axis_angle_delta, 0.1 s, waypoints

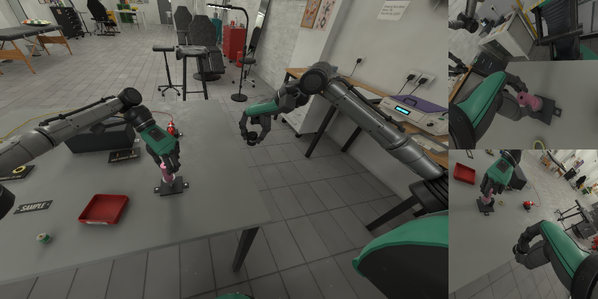R 480 -254 996, 0 -1 -100, 82 58 0, 23, tips 15 28 124, 24 65 126, 7 66 125, -10 43 56, -22 42 51. L 527 17 894, -2 -2 -100, 77 64 -2, 29, tips 15 -24 124, 24 -67 125, 6 -69 125, -10 -40 66, -21 -39 60. Base. Head -20 34. Camera 144 -30 1291, 69 -28 -67, -33 -94 5

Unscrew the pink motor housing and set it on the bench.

right position: -0.1 0.0 0.0; rotation: -0.40 0.02 0.92 0.9; gripper: 0.7; thumb: 0.0 1.4 -0.4; index: 0.0 -0.7 -0.2; middle: 0.0 -0.8 -0.3; ring: 0.0 0.0 0.0; little: 0.0 0.0 0.0
left position: 0.0 0.1 0.1; rotation: 0.79 -0.56 -0.26 1.0; gripper: 2.2; thumb: 0.0 -0.4 0.0; index: 0.0 0.3 0.0; middle: 0.0 0.5 0.0; ring: 0.0 0.0 0.0; little: 0.0 0.0 0.0
base: 0.0 0.0 0.0
head: -0.2 -0.2
